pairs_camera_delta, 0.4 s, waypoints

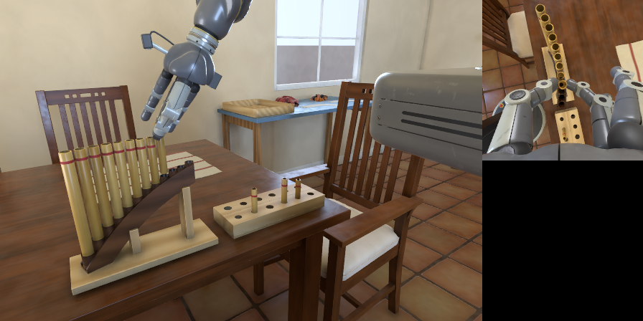R -165 -68 600, -47 87 14, -28 -30 91, 10, tips 0 -19 175, 30 95 176, 0 15 177, -30 95 176. Camera 402, -3 -95 -32

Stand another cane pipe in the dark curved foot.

position x=+2 y=+24 z=+9 grip=-10 thumb thumb_x=+0 thumb_y=+13 thumb_z=-5 index index_x=+0 index_y=+0 index_z=+0 middle middle_x=+0 middle_y=-21 middle_z=-9 ring ring_x=+0 ring_y=+0 ring_z=+0
